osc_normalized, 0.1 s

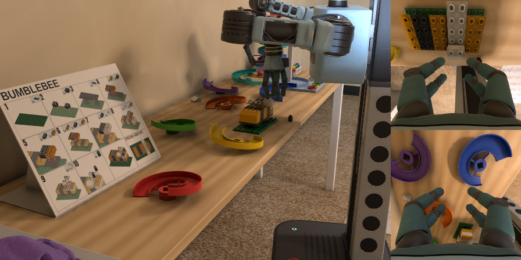R 330 -381 185, -1 2 -100, -100 3 1, 41, tips 18 -29 131, 19 29 131, -19 28 131, -19 -29 131. L 235 8 116, -9 6 -99, -29 -96 -4, 38, tips 18 27 131, 19 -27 131, -19 -26 131, -19 26 131. Base. Camera 188 1657 492, 19 -94 -30, -98 -20 0

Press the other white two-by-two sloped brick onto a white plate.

[0.141, 0.056, -0.037, 0.046, -0.018, -0.123, 0.22, 0.000, 0.000, 0.000, 0.000, 0.000, 0.000, 0.000, 0.000, 0.000, 0.000, 0.000, 0.000, 0.032, 0.039, 0.108, 0.001, 0.000, 0.060, 0.34, 0.000, 0.000, 0.000, 0.000, 0.000, 0.000, 0.000, 0.000, 0.000, 0.000, 0.000, 0.000, 0.000, 0.000, 0.000]
